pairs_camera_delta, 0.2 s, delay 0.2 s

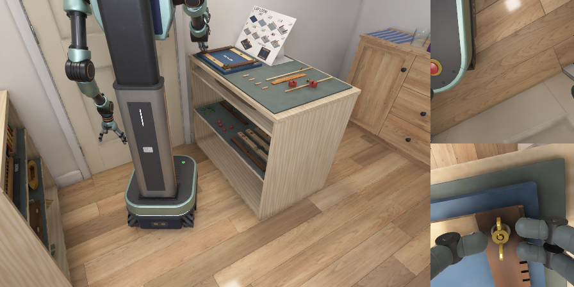R -79 -627 1798, 0 78 62, -37 -58 73, 23, tips 0 -21 129, 12 19 130, -12 19 130. L -620 -19 1608, -6 78 62, -100 -7 -1, 126, tips 0 75 145, 12 -74 147, -12 -74 147. Base. Camera 1480, 0 -78 -62

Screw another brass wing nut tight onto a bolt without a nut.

R: position x=+0 y=+3 z=+3 rotation rx=+0.1 ry=+0.1 rz=+0.0 grip=-5 thumb thumb_x=+0 thumb_y=+5 thumb_z=+0 index index_x=+0 index_y=-4 index_z=+0 middle middle_x=+0 middle_y=-4 middle_z=+0 | L: position x=+0 y=+0 z=+0 rotation rx=+0.1 ry=+0.0 rz=+0.0 | base forward=+0 left=+0 turn_left=+0.0
